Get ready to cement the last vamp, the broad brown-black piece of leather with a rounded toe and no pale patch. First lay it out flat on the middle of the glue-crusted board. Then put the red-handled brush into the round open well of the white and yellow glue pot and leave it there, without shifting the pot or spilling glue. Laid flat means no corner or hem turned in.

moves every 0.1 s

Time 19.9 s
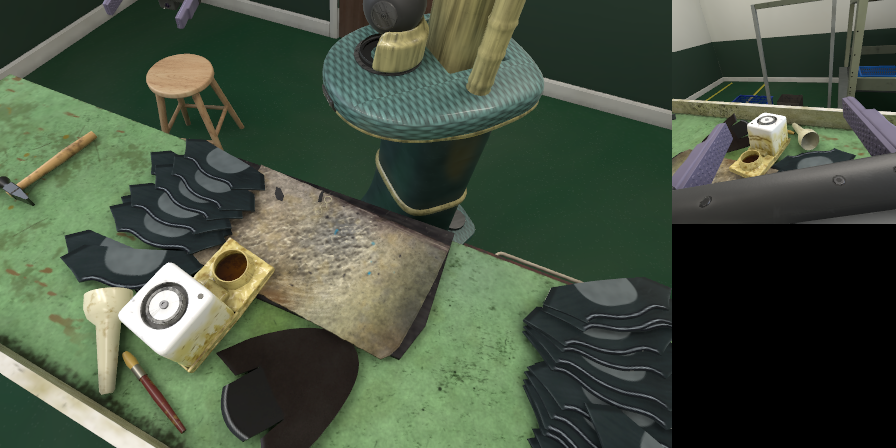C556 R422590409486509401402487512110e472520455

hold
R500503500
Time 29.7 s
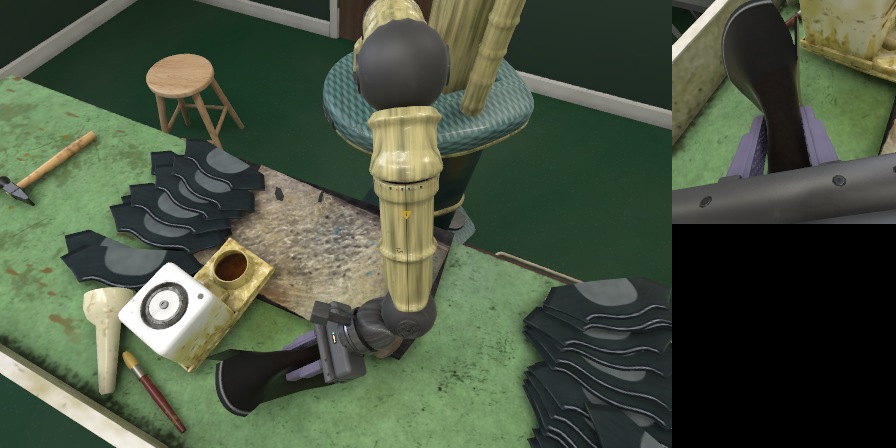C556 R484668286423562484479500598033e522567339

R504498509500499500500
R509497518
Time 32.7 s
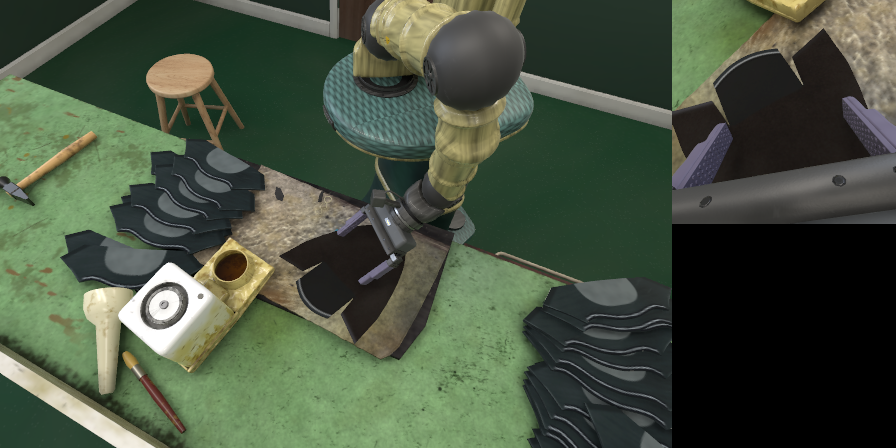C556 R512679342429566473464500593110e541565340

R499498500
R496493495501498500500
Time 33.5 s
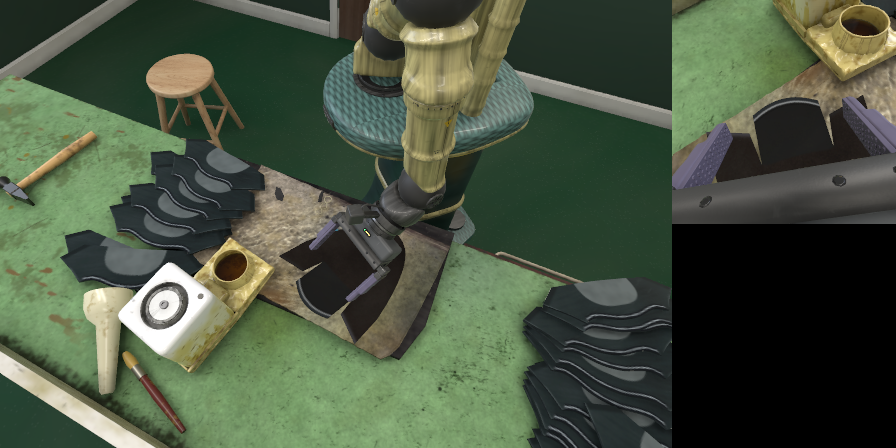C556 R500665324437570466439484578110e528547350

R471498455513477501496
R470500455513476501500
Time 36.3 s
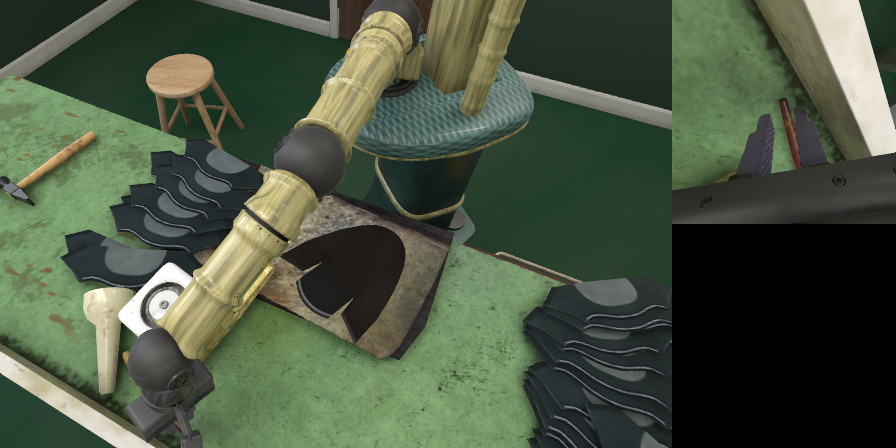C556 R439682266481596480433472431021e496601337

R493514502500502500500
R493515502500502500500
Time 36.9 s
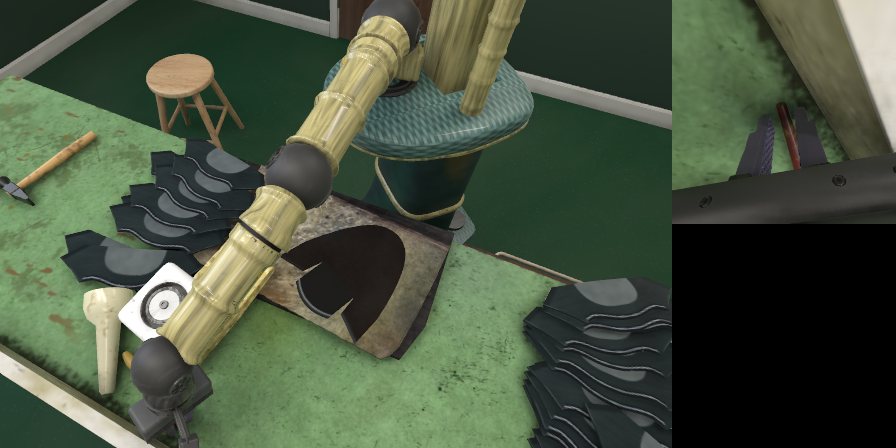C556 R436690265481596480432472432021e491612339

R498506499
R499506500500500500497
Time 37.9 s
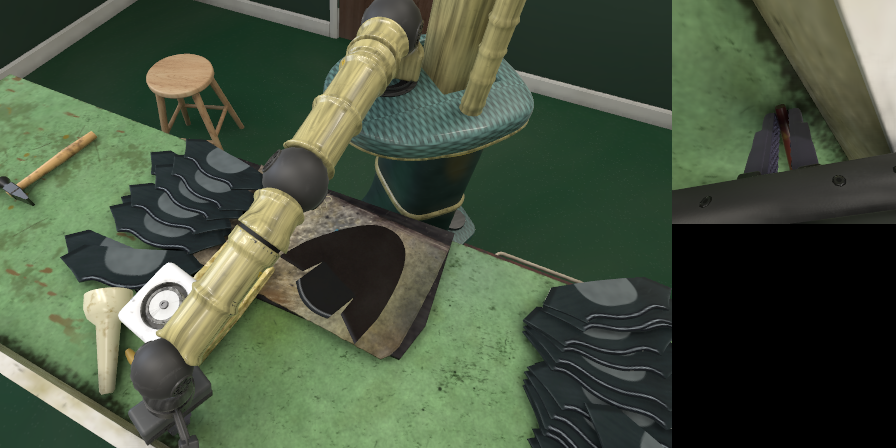C556 R436691265480596481432473432012e489615340

hold
R503495497499500501500
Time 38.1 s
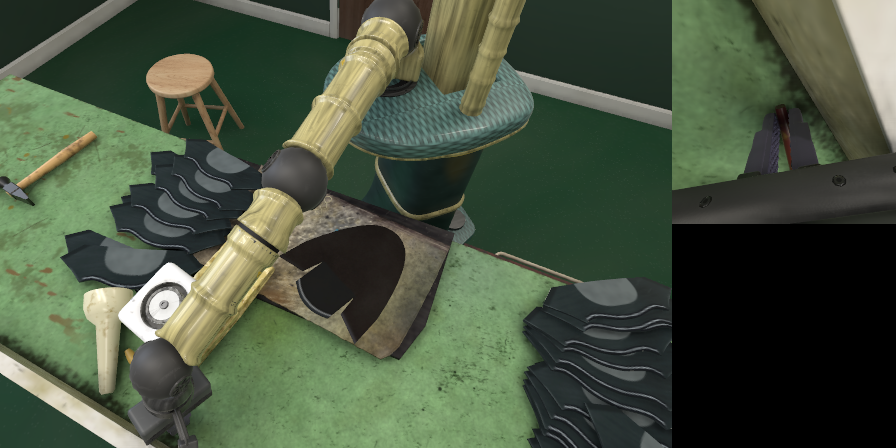C556 R436691265481596481432473432012e489615340

R507486494498500502500
R509472492498500502500
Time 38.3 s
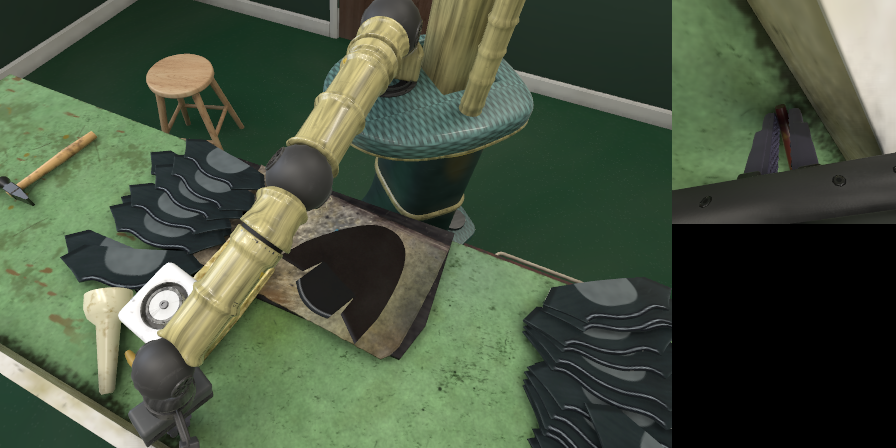C556 R437688264479596479432471433012e492611338

R507461494499500502500
R503454495498500502500
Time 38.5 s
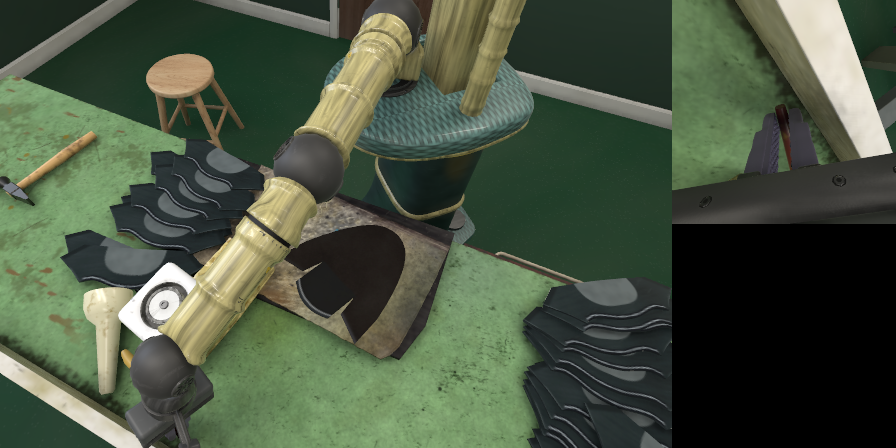C556 R438680262478595478433469433012e496603337

R502451496497500503500
R500447497496500505500
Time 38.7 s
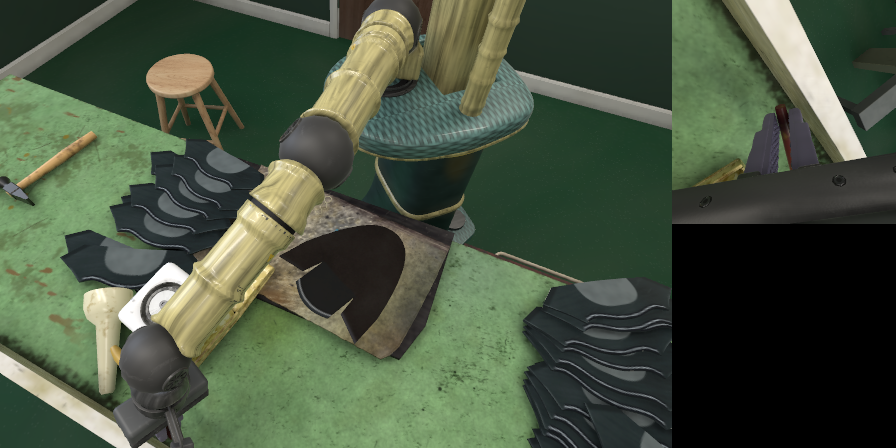C556 R439669261476594476433466434012e499594336

R499446497496500505500
R498445499495501504500
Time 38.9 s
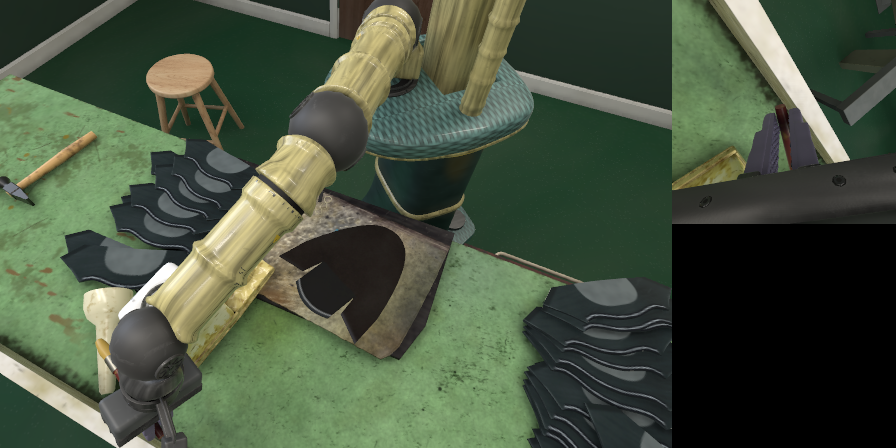C556 R439661261473593473434462435012e503585336

R498448503493502503500e511456509
R499451511489506499500
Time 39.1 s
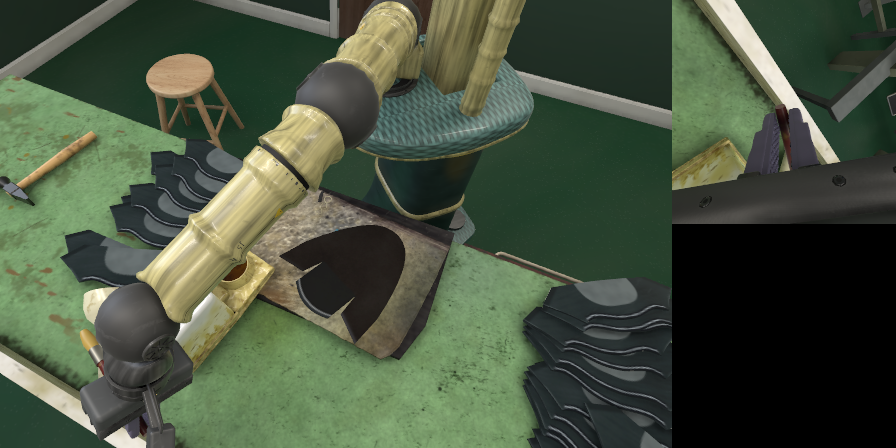C556 R438646261470590468435456438012e505576338

R500456519486510494500
R500466525485513490500
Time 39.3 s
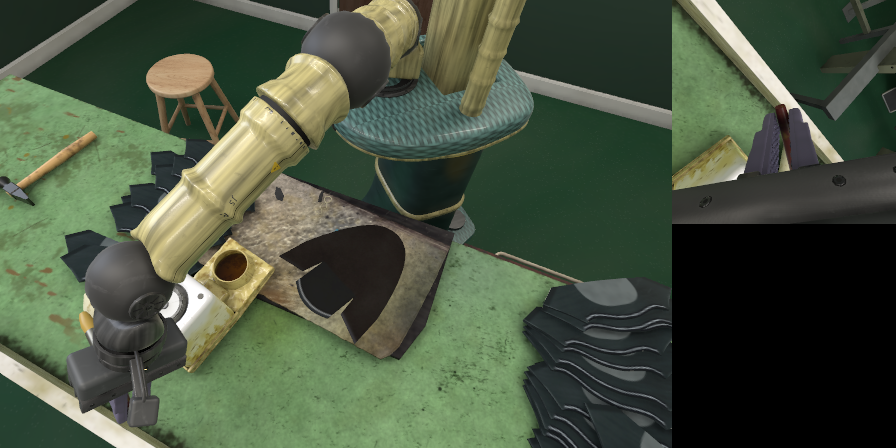C556 R438638264470588463431453445012e507563343

R499475528484514487500
R500479529484514487500
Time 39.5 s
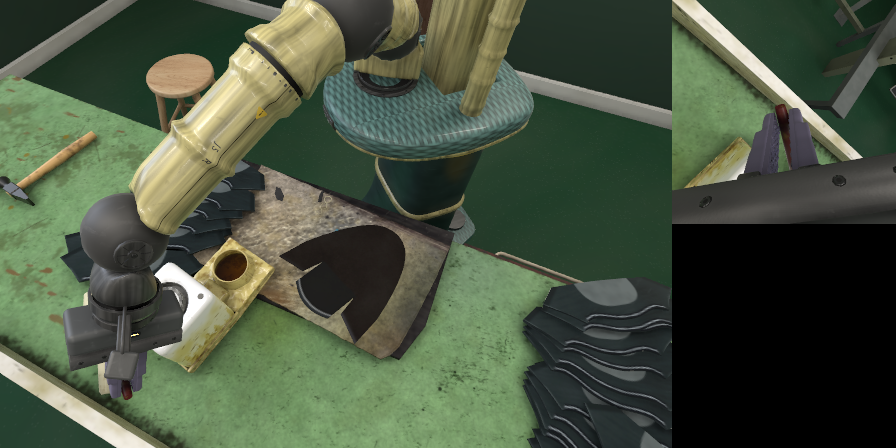C556 R438630271475584453419455462012e506553349

R500479529484514487500
R500479529484514487500
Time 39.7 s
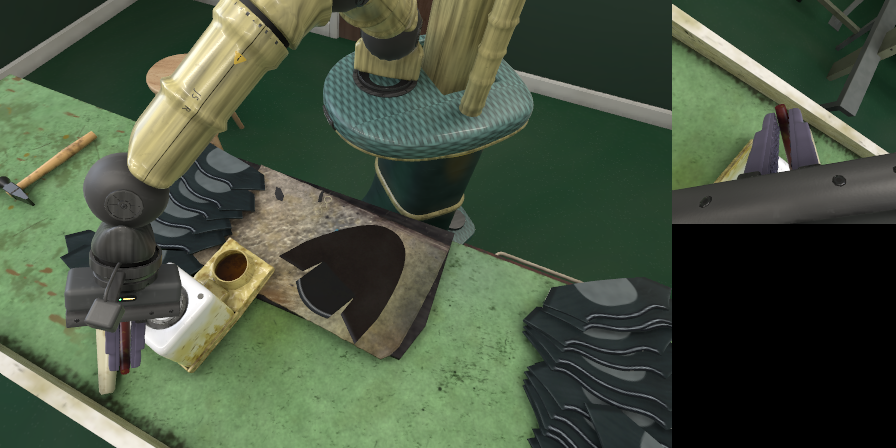C556 R438626278477580445412459477012e503544357

R499479529484514487500
R498478530484514486500
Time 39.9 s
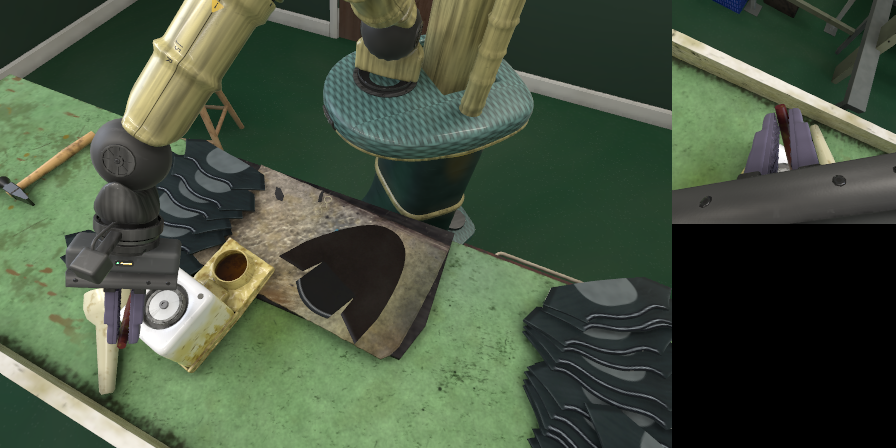C556 R437621284478575438406466492012e500537366

R499478530484513486500
R498478529484513487500
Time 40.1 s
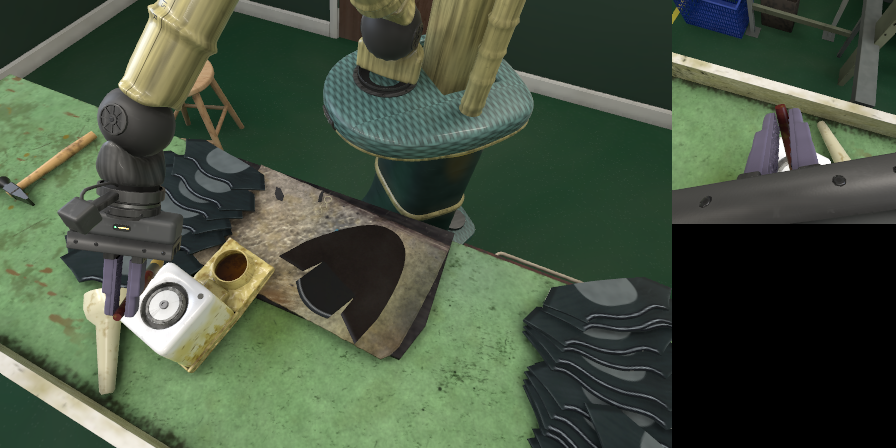C556 R437618289479571433403474502012e496531376

R498478529484514487500
R499480529483514487500
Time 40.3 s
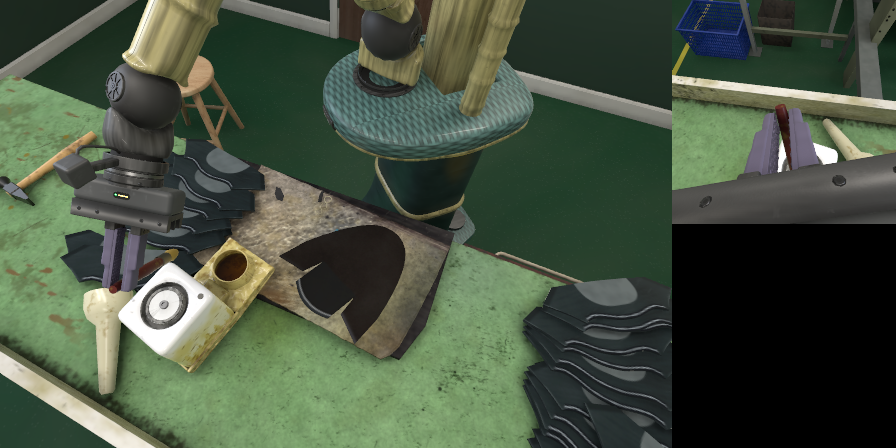C556 R437612297478563425402487518012e495527383

R499484530483513487500
R500499529485512489500
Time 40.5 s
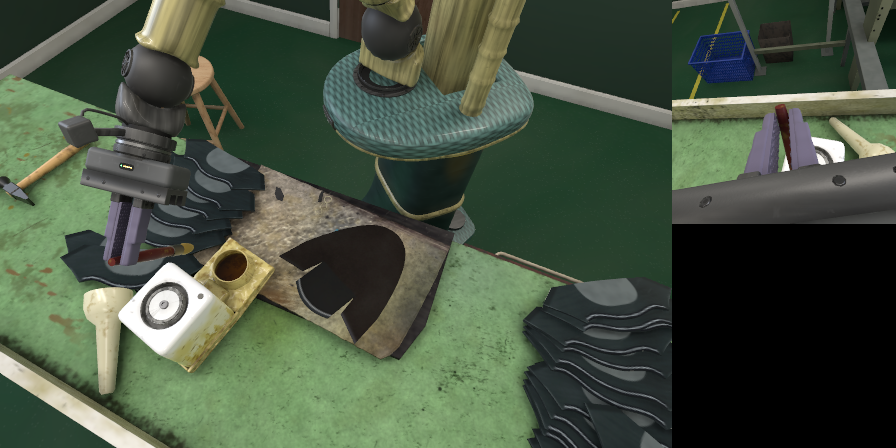C556 R436608304476555420404500528012e496524388

R502516527488510492500
R503528520492506496500
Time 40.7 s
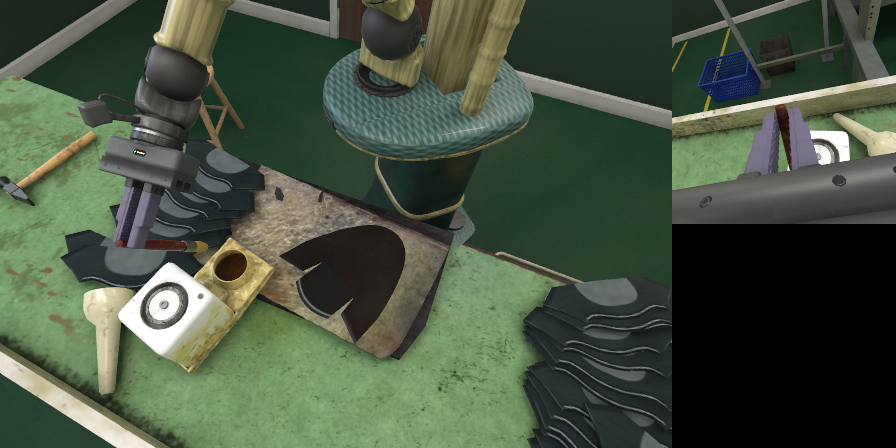C556 R437611310473549417407509535012e495524389

R503535513496502499500
R504535508498500501500
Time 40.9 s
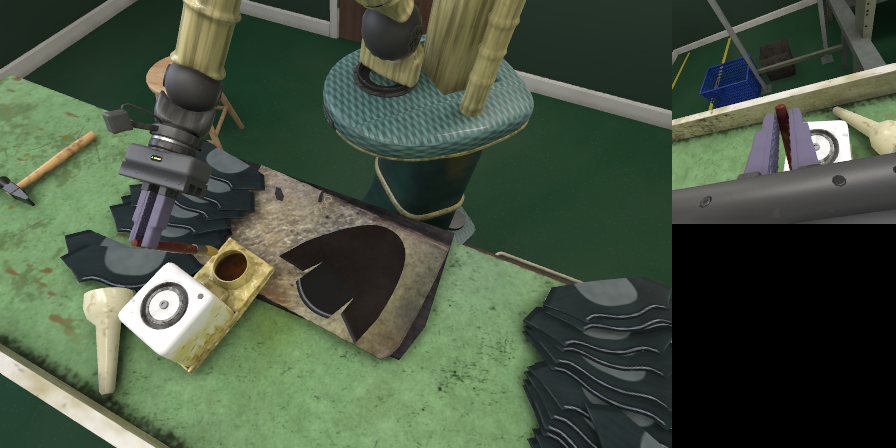C556 R438619313472546416408511537012e492527385

R505530506498500501500
R504520504
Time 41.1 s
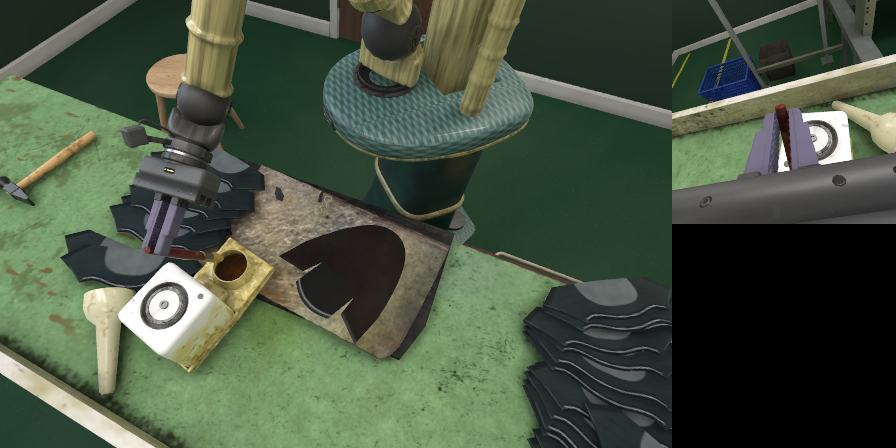C556 R439626315472545415407511536012e489531382

R502510503
R501504501
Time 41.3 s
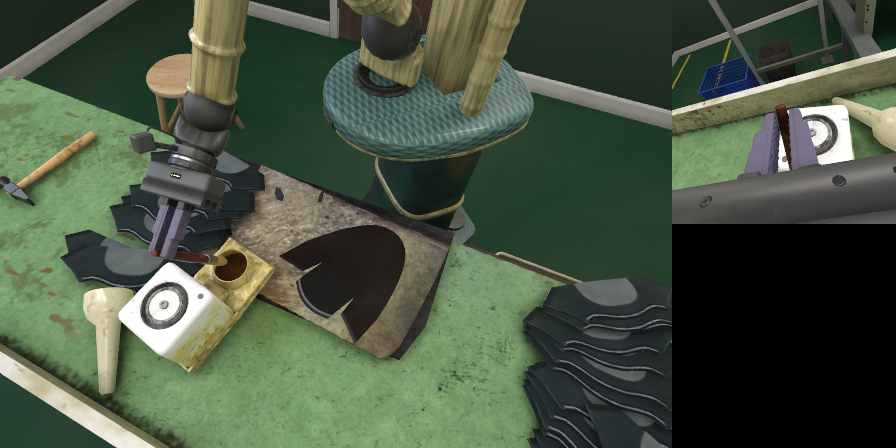C556 R439628315472544415408511536012e487532380

hold
R500500500
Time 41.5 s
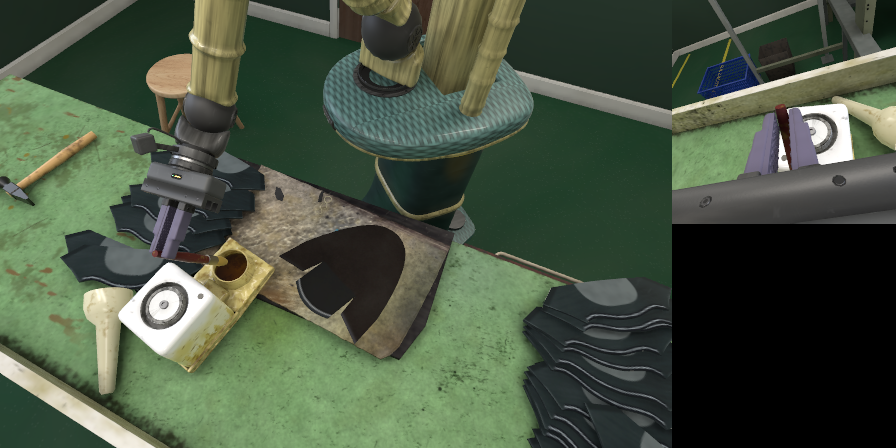C556 R439629315472544415408511536012e487533380

hold
R500501501
R501507502
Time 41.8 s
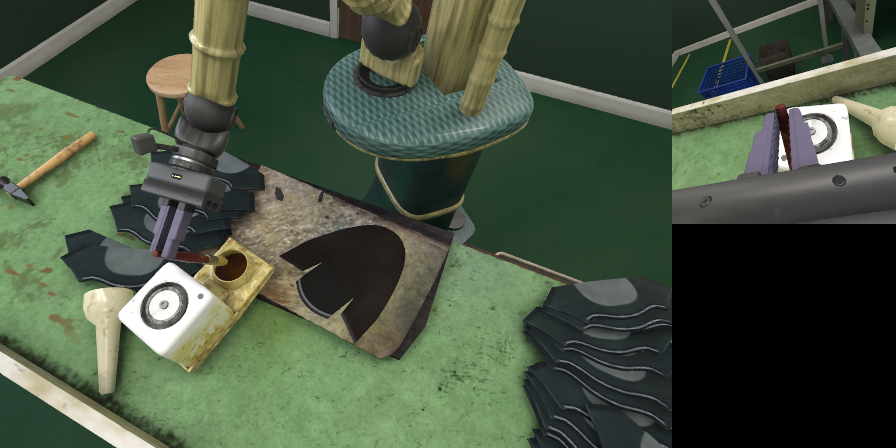C556 R439629315472544415407511536012e487533380

R501513504
R501517505501500499500
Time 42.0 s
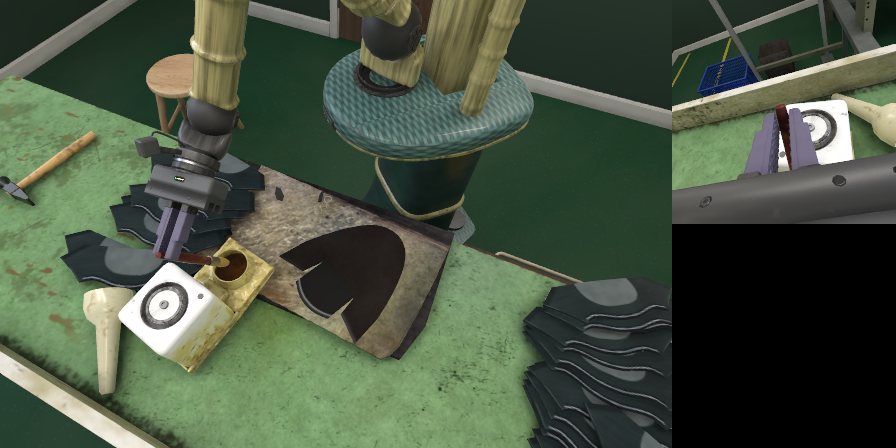C556 R439632316472544415407511536012e486535379

R501519505502500499500
R501517503
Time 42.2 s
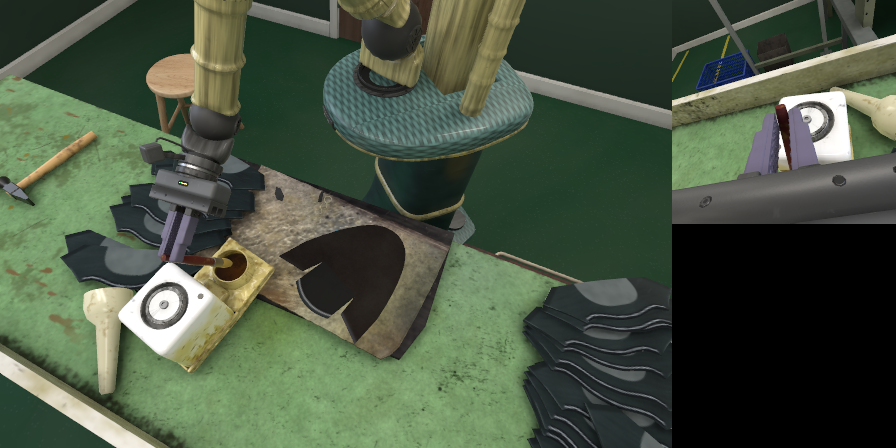C556 R439635317472545415408511536012e484537377

R501514501501500499500
R501512501501500499500
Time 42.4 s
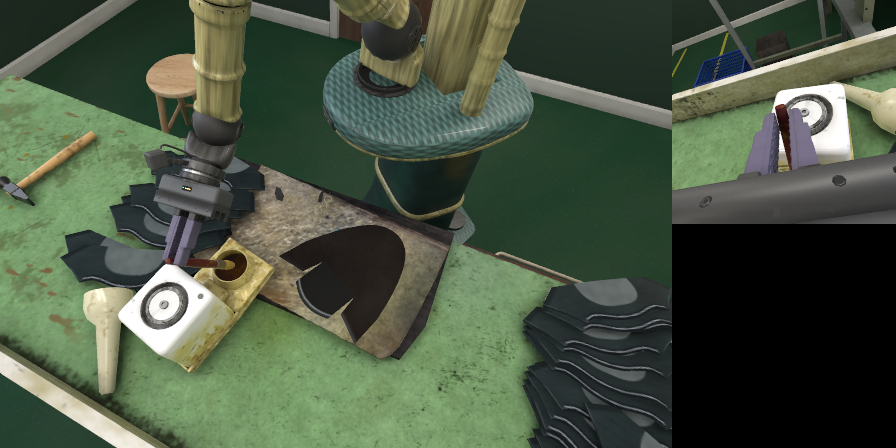C556 R440639318473547416408512537012e483539375

R501511501501500499500
R500512501502500499500
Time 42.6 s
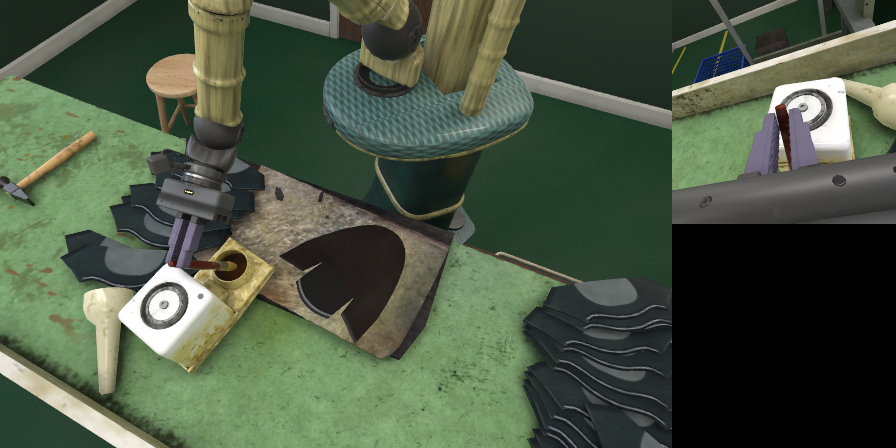C556 R440642318473547416408512537012e482541374

R500511501
R500508500
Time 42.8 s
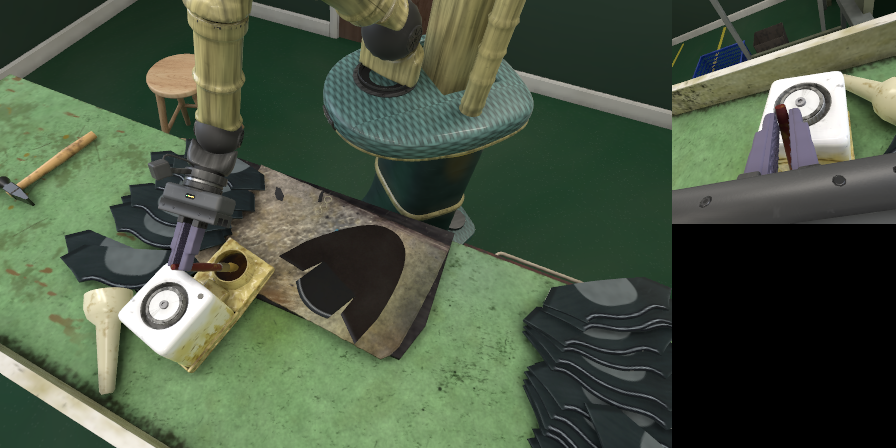C556 R440644318473549417408512537012e481542373

R500506500
hold
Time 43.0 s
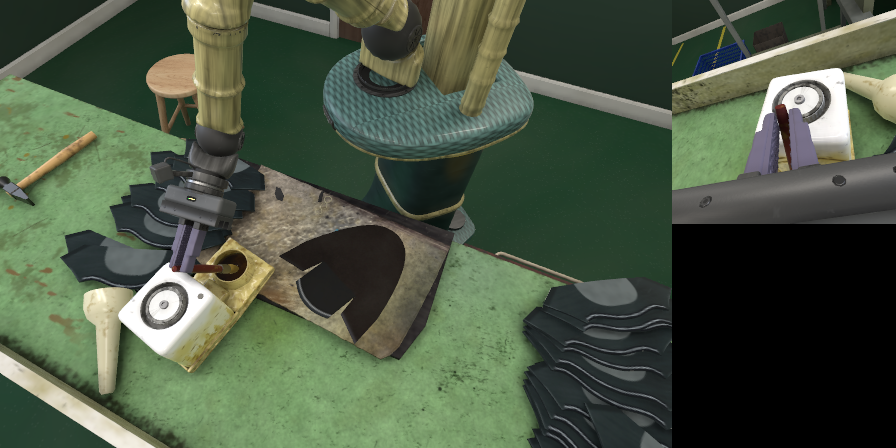C556 R440646318473549417408512537012e480543372

R501500501501500499514
R501499501
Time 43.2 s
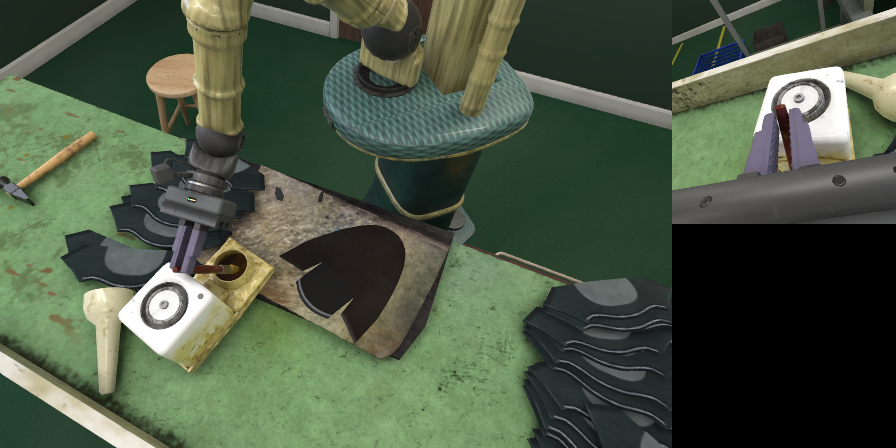C556 R440646318473549417408512537022e480543372

R500499500500500500500
hold
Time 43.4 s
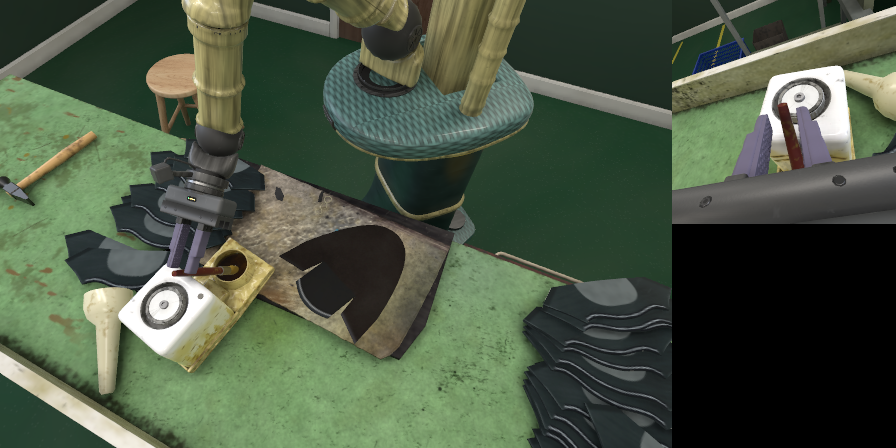C556 R440646318474549417408512537026e480543373

R500500500
hold
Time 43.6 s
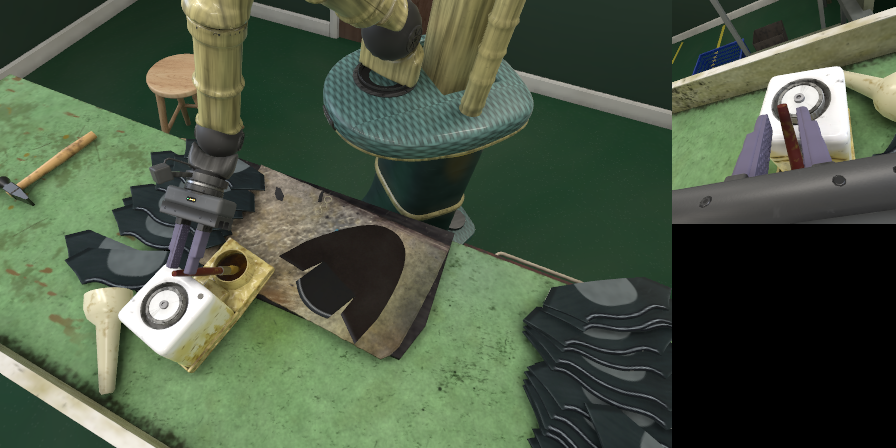C556 R440646318474549417408512537026e480543372

hold
hold
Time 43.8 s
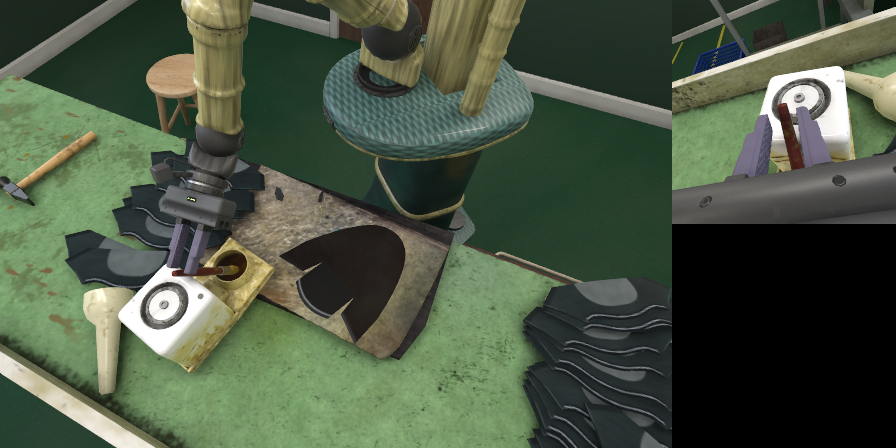C556 R440646318473549417408512537026e480543372

R503495508
R505490516500500500514
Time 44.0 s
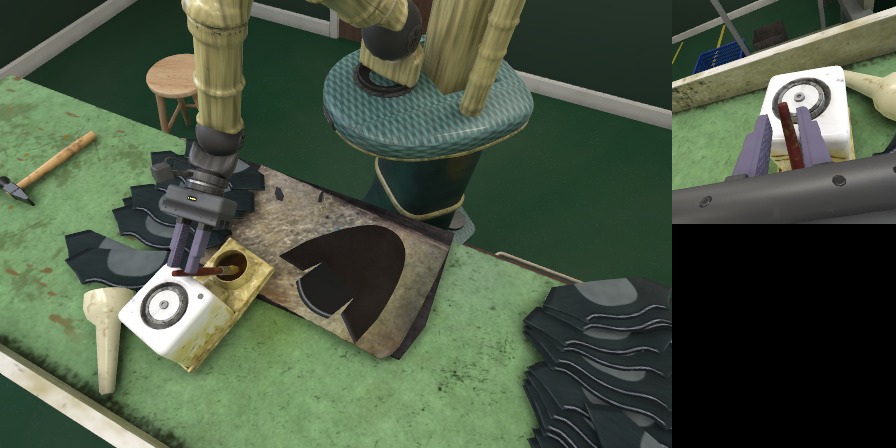C556 R440645319474549417408512537026e481542373

R508483524
R510477529500500500540
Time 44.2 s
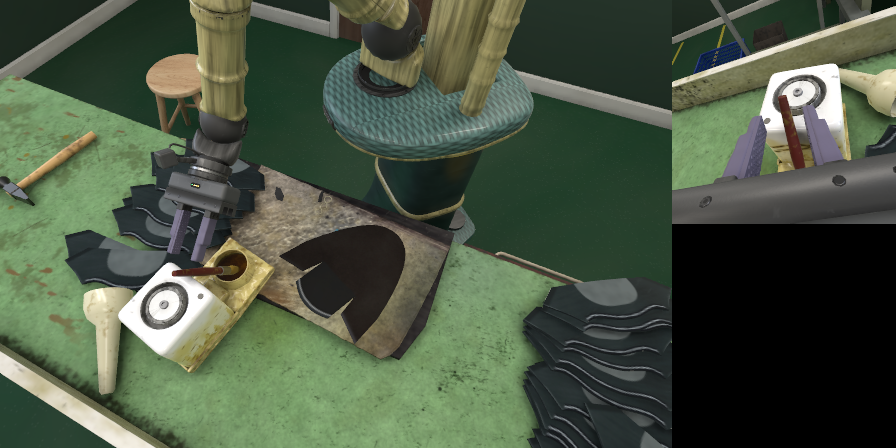C556 R442642324473549417408512537040e482539377

R511471534500500500529
R511467535500500500526
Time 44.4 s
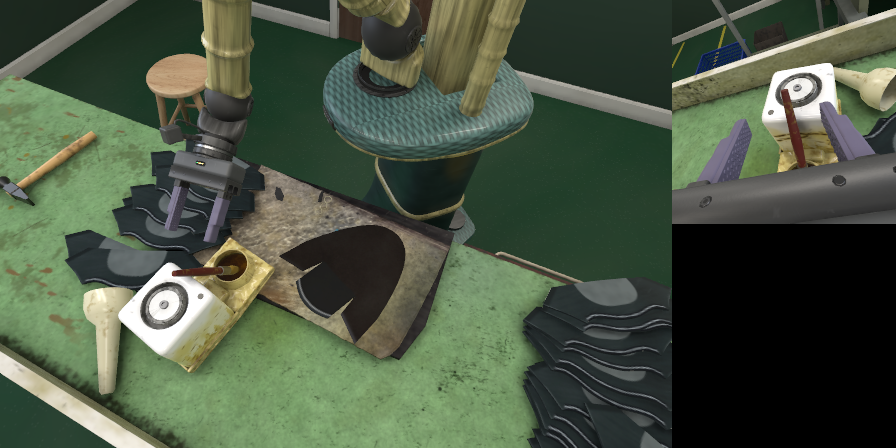C556 R444638330473549417408512537069e485532383

R510471530
R508478523500499500503
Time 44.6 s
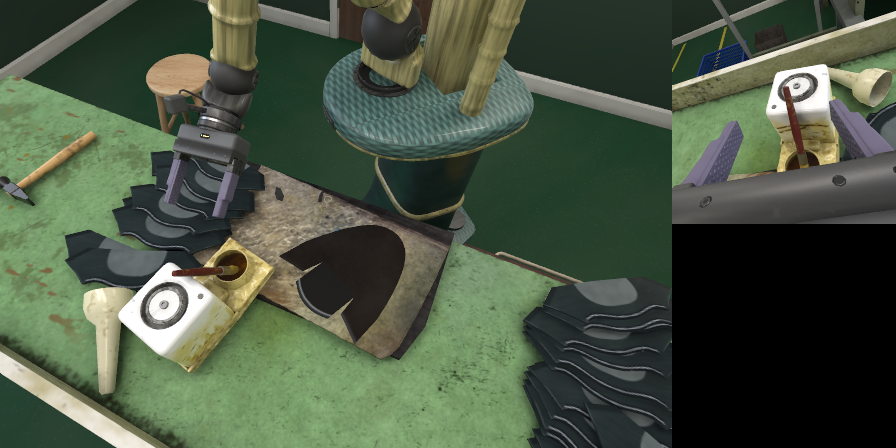C556 R446630337473549417408512537087e488526390

R504486514
R502493507
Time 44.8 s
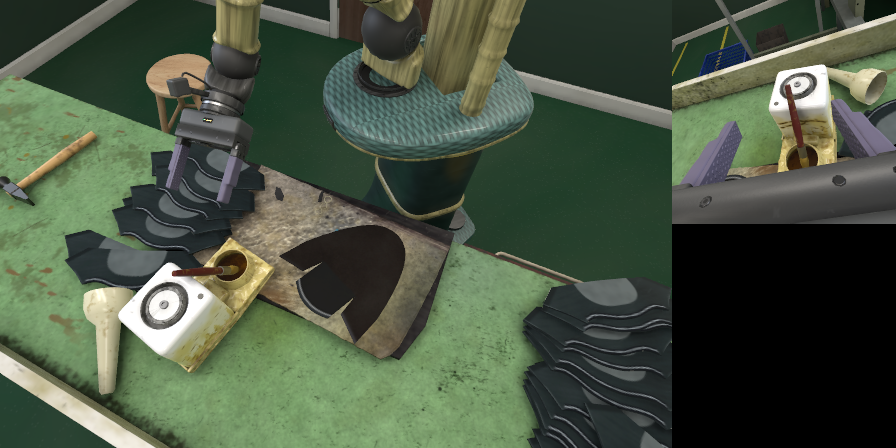C556 R447626342474549417408512537090e491524394

R501497502
hold
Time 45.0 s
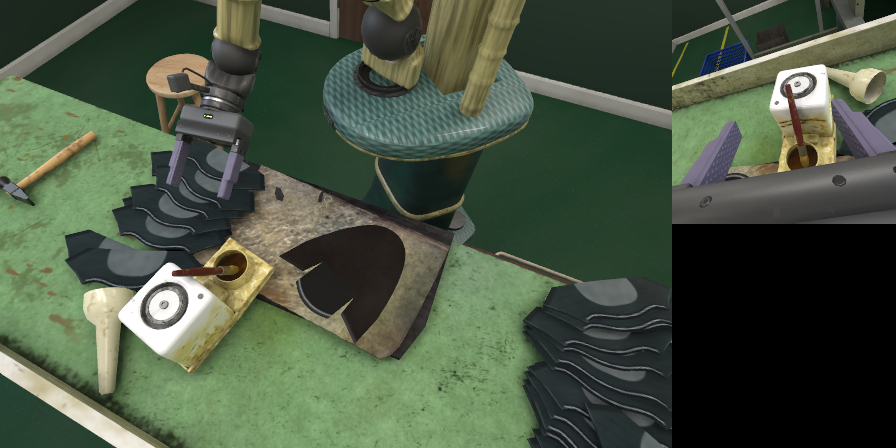C556 R448625343474549417408512537090e491523395

hold
hold
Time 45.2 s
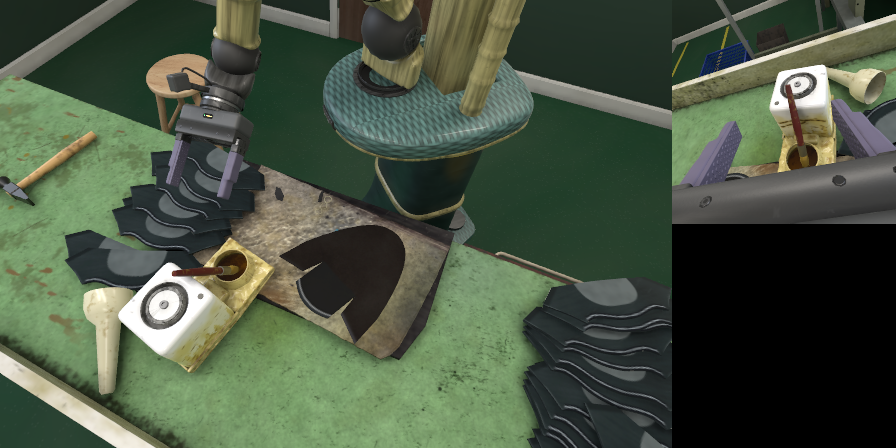C556 R448625343474549417408512536090e491523395

hold
hold
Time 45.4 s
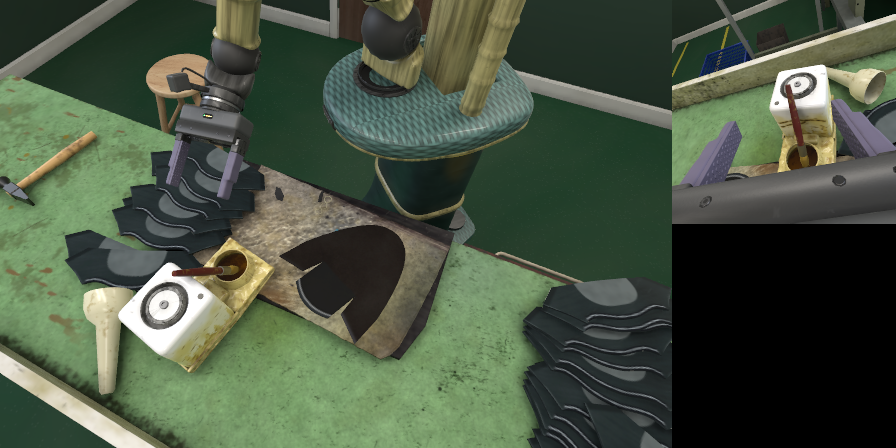C556 R448625343474549417408512536090e491523395

hold
hold
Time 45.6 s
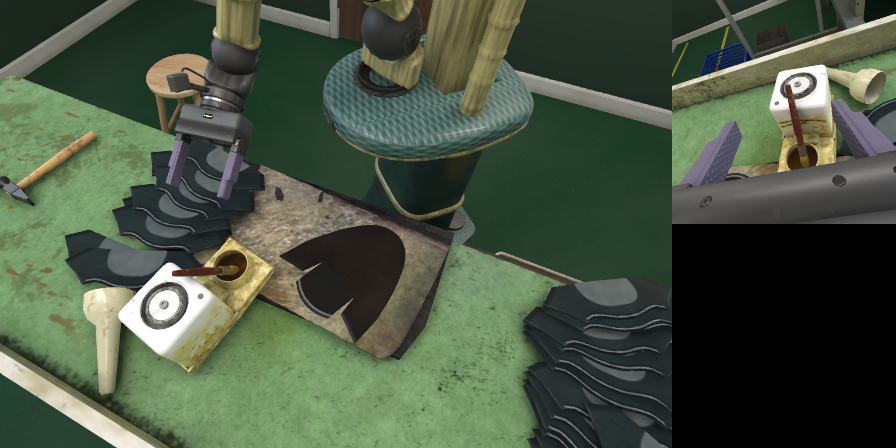C556 R448625343474549417408512536090e491523395

hold
hold
